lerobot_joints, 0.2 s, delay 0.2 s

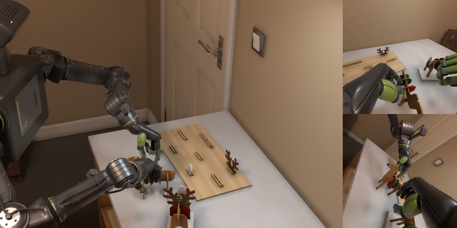R joints 62 47 -58 97 103 -58 -56, 505 -111 936, 24 24 -94, 0 97 25, 22, tips 15 28 124, 21 65 125, 4 65 125, -12 66 122, -28 68 109. L joints 59 38 -69 122 28 -75 114, 487 31 918, 18 -60 -78, -93 -36 6, 4, tips 15 -33 124, 16 -61 126, 6 -44 74, -10 -40 66, -22 -40 59. Torso joints 382. Base. Camera 793 -1266 1947, -15 83 -53, 98 19 1
{"right_j1.pos": 61.9, "right_j2.pos": 47.3, "right_j3.pos": -58.0, "right_j4.pos": 97.2, "right_j5.pos": 103.4, "right_j6.pos": -58.4, "right_j7.pos": -56.4, "right_grip.pos": 23, "right_thumb_x.pos": 15.2, "right_thumb_y.pos": 28.0, "right_thumb_z.pos": 124.2, "right_index_x.pos": 21.0, "right_index_y.pos": 64.8, "right_index_z.pos": 125.3, "right_middle_x.pos": 3.9, "right_middle_y.pos": 65.3, "right_middle_z.pos": 124.8, "right_ring_x.pos": -12.4, "right_ring_y.pos": 66.1, "right_ring_z.pos": 121.7, "right_little_x.pos": -27.8, "right_little_y.pos": 67.6, "right_little_z.pos": 109.2, "left_j1.pos": 58.7, "left_j2.pos": 37.6, "left_j3.pos": -69.4, "left_j4.pos": 122.1, "left_j5.pos": 28.3, "left_j6.pos": -75.3, "left_j7.pos": 113.9, "left_grip.pos": 4, "left_thumb_x.pos": 14.8, "left_thumb_y.pos": -32.9, "left_thumb_z.pos": 124.4, "left_index_x.pos": 15.6, "left_index_y.pos": -60.7, "left_index_z.pos": 125.9, "left_middle_x.pos": 6.2, "left_middle_y.pos": -43.5, "left_middle_z.pos": 74.0, "left_ring_x.pos": -10.1, "left_ring_y.pos": -40.2, "left_ring_z.pos": 65.5, "left_little_x.pos": -21.6, "left_little_y.pos": -39.6, "left_little_z.pos": 58.9, "t1.pos": 382.3, "forward.pos": 0.0, "left.pos": 0.0, "turn_left.pos": 0.0}

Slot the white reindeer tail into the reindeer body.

{"right_j1.pos": 62.0, "right_j2.pos": 47.3, "right_j3.pos": -58.0, "right_j4.pos": 97.2, "right_j5.pos": 103.4, "right_j6.pos": -58.4, "right_j7.pos": -56.4, "right_grip.pos": 23, "right_thumb_x.pos": 15.5, "right_thumb_y.pos": 28.8, "right_thumb_z.pos": 124.4, "right_index_x.pos": 21.0, "right_index_y.pos": 65.3, "right_index_z.pos": 125.0, "right_middle_x.pos": 3.9, "right_middle_y.pos": 65.5, "right_middle_z.pos": 124.8, "right_ring_x.pos": -12.5, "right_ring_y.pos": 66.4, "right_ring_z.pos": 121.7, "right_little_x.pos": -27.7, "right_little_y.pos": 67.5, "right_little_z.pos": 109.2, "left_j1.pos": 64.7, "left_j2.pos": 37.4, "left_j3.pos": -67.3, "left_j4.pos": 113.1, "left_j5.pos": 34.0, "left_j6.pos": -80.1, "left_j7.pos": 109.1, "left_grip.pos": 5, "left_thumb_x.pos": 14.8, "left_thumb_y.pos": -33.1, "left_thumb_z.pos": 124.4, "left_index_x.pos": 15.5, "left_index_y.pos": -60.6, "left_index_z.pos": 125.8, "left_middle_x.pos": 6.2, "left_middle_y.pos": -43.6, "left_middle_z.pos": 74.1, "left_ring_x.pos": -10.1, "left_ring_y.pos": -39.9, "left_ring_z.pos": 65.4, "left_little_x.pos": -21.2, "left_little_y.pos": -39.4, "left_little_z.pos": 59.0, "t1.pos": 382.1, "forward.pos": 0.0, "left.pos": 0.0, "turn_left.pos": 0.0}
